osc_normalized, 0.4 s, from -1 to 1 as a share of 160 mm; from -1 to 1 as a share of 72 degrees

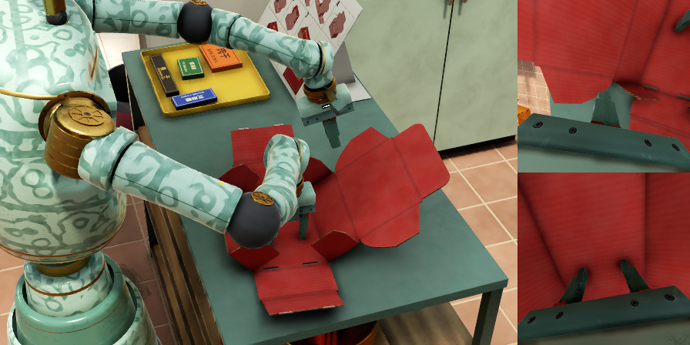R 456 -173 15, 0 0 -100, 100 -9 0, 60. L 617 -27 119, 23 -12 -97, -96 12 -24, 0. Base. Camera 41 -1409 1228, 22 75 -63, 96 -29 -2

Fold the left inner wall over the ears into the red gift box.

[0.000, 0.000, 0.000, 0.000, 0.000, 0.000, -0.09, 0.001, -0.022, -0.009, -0.003, -0.006, -0.003, 1.00, 0.000, 0.000, 0.000]
